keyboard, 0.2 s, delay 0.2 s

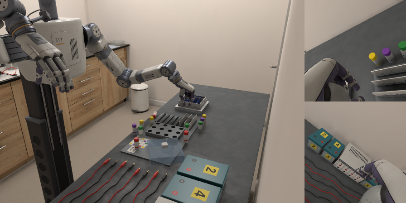R -277 210 652, 0 100 0, 89 0 -45, 96, tips 15 -12 123, 21 106 124, 4 106 125, -13 107 122, -28 104 102. L 184 535 1262, 1 100 0, -100 1 5, 4, tips 15 -33 125, 16 -61 126, 6 -43 74, -10 -40 66, -21 -39 60. Base. Camera 632, -1 38 92, 100 1 0

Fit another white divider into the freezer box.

L> a9 f4 s21 e8
